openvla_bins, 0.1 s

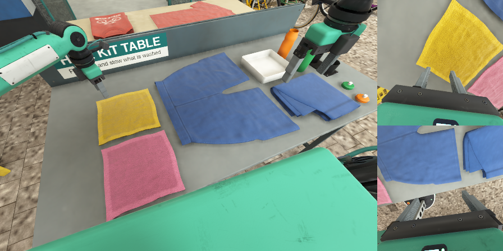R 320 -145 431, 0 58 82, 95 -26 18, 110. L -349 -141 630, 1 59 81, 71 57 -42, 50. Base. Camera 549, 0 -58 -82

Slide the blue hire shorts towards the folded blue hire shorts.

128 128 128 128 128 128 255 122 129 134 128 135 137 104 128 128 128
